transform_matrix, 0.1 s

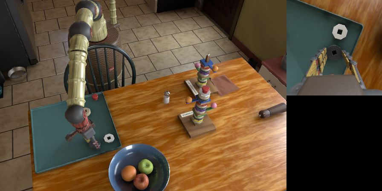R 687 -434 29, -2 18 -98, 100 6 -1, 58. Base. Camera 1381 -679 1130, -53 43 -73, 63 78 1
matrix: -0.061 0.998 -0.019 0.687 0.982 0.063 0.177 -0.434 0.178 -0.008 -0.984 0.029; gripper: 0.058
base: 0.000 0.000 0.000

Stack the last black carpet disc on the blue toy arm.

matrix: -0.061 0.998 -0.021 0.687 0.982 0.064 0.177 -0.434 0.178 -0.010 -0.984 0.030; gripper: 0.018
